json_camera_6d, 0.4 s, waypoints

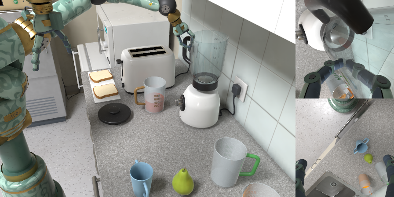R -203 -88 556, -1 83 56, 47 -49 73, 83, tips 0 -50 96, 0 49 97. L 161 -200 980, 54 72 43, 84 -42 -36, 0, tips 0 6 95, 0 -4 97. Camera 720, 0 -83 -56
{"right": {"position": [-0.203, -0.088, 0.556], "rotation": [-0.882, -0.269, 0.387, 0.471, -0.494, 0.731], "gripper": 0.083, "thumb": [0.000, -0.050, 0.096], "index": [0.000, 0.049, 0.097]}, "left": {"position": [0.161, -0.200, 0.980], "rotation": [0.080, -0.554, 0.828, 0.836, -0.416, -0.359], "gripper": 0.000, "thumb": [0.000, 0.006, 0.095], "index": [0.000, -0.004, 0.097]}}

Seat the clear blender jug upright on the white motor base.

{"right": {"position": [-0.203, -0.088, 0.556], "rotation": [-0.882, -0.268, 0.387, 0.471, -0.495, 0.730], "gripper": 0.083, "thumb": [0.000, -0.049, 0.096], "index": [0.000, 0.049, 0.097]}, "left": {"position": [0.162, -0.192, 0.986], "rotation": [0.074, -0.561, 0.825, 0.839, -0.412, -0.355], "gripper": 0.000, "thumb": [0.000, -0.022, 0.070], "index": [0.000, 0.032, 0.052]}}
